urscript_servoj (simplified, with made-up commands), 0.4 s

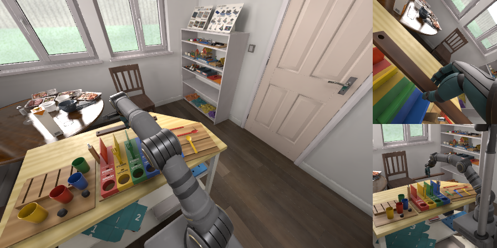R joints -13 37 -9 58 -3 51 15, 652 75 201, -3 0 -100, 99 -10 -3, 23, tips 14 18 106, 18 54 104, 4 54 104. Torso joints 477. Base. Head -33 39. Camera 11 112 660, 65 -43 -63, -55 -83 0
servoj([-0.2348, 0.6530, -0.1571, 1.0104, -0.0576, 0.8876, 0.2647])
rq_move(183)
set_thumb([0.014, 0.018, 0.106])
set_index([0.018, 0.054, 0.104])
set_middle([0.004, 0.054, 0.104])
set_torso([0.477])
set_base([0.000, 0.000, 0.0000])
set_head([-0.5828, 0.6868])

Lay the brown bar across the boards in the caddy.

servoj([-0.3856, 0.6354, -0.1915, 1.0374, -0.1317, 0.8745, 0.4245])
rq_move(229)
set_thumb([0.014, 0.027, 0.105])
set_index([0.017, 0.049, 0.103])
set_middle([0.004, 0.049, 0.102])
